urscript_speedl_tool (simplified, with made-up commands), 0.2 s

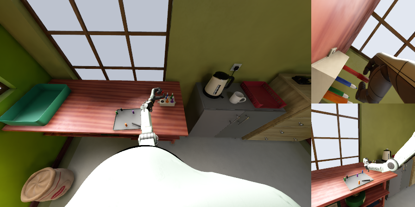R 79 727 713, 92 0 38, -38 -11 92, 14, tips 22 32 128, 24 79 130, 8 52 83, -13 50 74. Camera 1650, 0 79 62, 100 0 0

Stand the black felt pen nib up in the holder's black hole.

speedl(in_tool([-0.008, 0.000, -0.032, 0.05, 0.02, 0.01]), a=5)
rq_move(225)
set_thumb([0.000, 0.000, 0.000])
set_index([0.000, 0.000, 0.000])
set_middle([0.000, 0.000, 0.008])
set_ring([0.000, -0.005, 0.012])
